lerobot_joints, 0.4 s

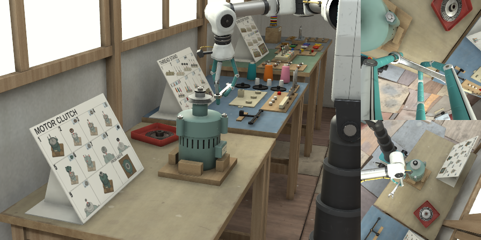R joints 87 72 -92 109 -103 92 -48, 440 -383 232, 1 -21 -98, -7 -98 21, 37, tips 0 -63 200, 5 2 198, -6 2 199. Torso joints 406. Base. Camera 59 1417 696, 28 -91 -29, -96 -29 1
{"j1.pos": 87.0, "j2.pos": 71.5, "j3.pos": -92.2, "j4.pos": 109.0, "j5.pos": -103.4, "j6.pos": 92.2, "j7.pos": -48.3, "grip.pos": 21, "thumb_x.pos": 0.0, "thumb_y.pos": -63.3, "thumb_z.pos": 200.0, "index_x.pos": 4.9, "index_y.pos": 2.3, "index_z.pos": 198.3, "middle_x.pos": -5.9, "middle_y.pos": 2.3, "middle_z.pos": 198.6, "t1.pos": 406.3, "forward.pos": 0.0, "left.pos": 0.0, "turn_left.pos": 0.0}

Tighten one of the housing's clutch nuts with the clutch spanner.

{"j1.pos": 94.0, "j2.pos": 65.4, "j3.pos": -89.2, "j4.pos": 115.4, "j5.pos": -96.5, "j6.pos": 100.9, "j7.pos": -38.2, "grip.pos": 19, "thumb_x.pos": 0.0, "thumb_y.pos": -65.9, "thumb_z.pos": 198.9, "index_x.pos": -0.6, "index_y.pos": 1.0, "index_z.pos": 196.7, "middle_x.pos": 1.8, "middle_y.pos": 2.2, "middle_z.pos": 196.6, "t1.pos": 406.9, "forward.pos": -0.1, "left.pos": -0.1, "turn_left.pos": 0.0}
